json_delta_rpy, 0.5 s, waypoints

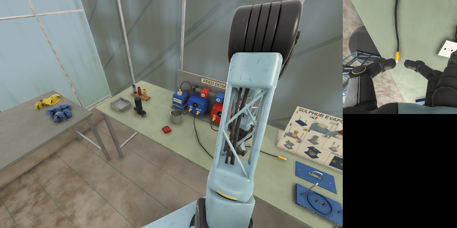R 328 -327 929, 0 -3 -100, 23 -97 3, 19, tips 0 -22 158, 30 125 157, 0 21 160, -30 125 157. Base. Head -23 41. Camera 18 170 1704, 70 -30 -65, -39 -92 0

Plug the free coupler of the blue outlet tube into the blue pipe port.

{"arm": {"position": {"x": 4.2, "y": 5.6, "z": -78.8}, "rotation": {"roll": 0.0, "pitch": -0.4, "yaw": -1.7}, "thumb": {"thumb_x": 0.0, "thumb_y": 0.5, "thumb_z": 1.0}, "index": {"index_x": 0.0, "index_y": 0.5, "index_z": -0.3}, "middle": {"middle_x": 0.0, "middle_y": -1.1, "middle_z": 0.8}, "ring": {"ring_x": 0.0, "ring_y": 0.0, "ring_z": 0.2}}, "base": {"forward": 0.1, "left": 0.0, "turn_left": 0.0}}
